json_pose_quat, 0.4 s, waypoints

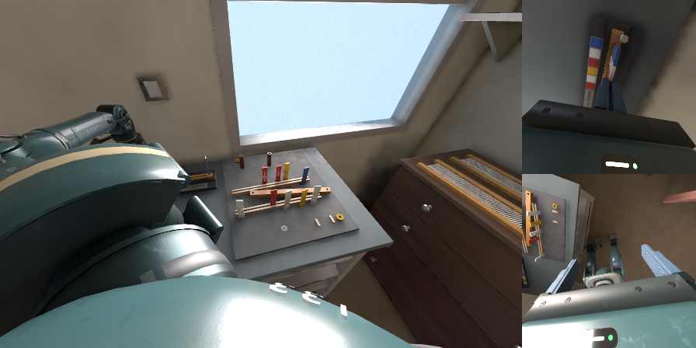R 390 -145 473, 0 0 -100, 0 -100 0, 110. L 105 744 119, -1 0 -100, 52 86 0, 3. Base. Head 47 42. Camera 86 61 550, 51 54 -67, 73 -68 0
{"right": {"position": [0.390, -0.145, 0.473], "rotation": [0.000, -1.000, 0.000, 0.000], "gripper": 0.110}, "left": {"position": [0.105, 0.744, 0.119], "rotation": [0.004, -0.269, -0.963, 0.000], "gripper": 0.003}, "base": [0.000, 0.000, 0.000], "head": [0.821, 0.734]}

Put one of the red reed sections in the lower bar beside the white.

{"left": {"position": [0.105, 0.744, 0.118], "gripper": 0.000}}
